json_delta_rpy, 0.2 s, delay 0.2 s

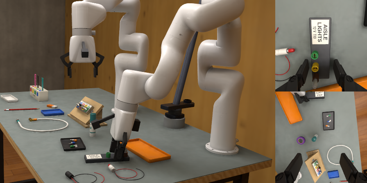R 458 -69 257, 2 12 -99, 92 -40 -3, 89. L 470 202 31, 16 -7 -99, -39 -92 0, 62. Camera 1127 1117 454, -61 -77 -18, -79 62 5

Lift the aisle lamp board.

{"left": {"position": {"x": 0.2, "y": 0.4, "z": -0.3}}}
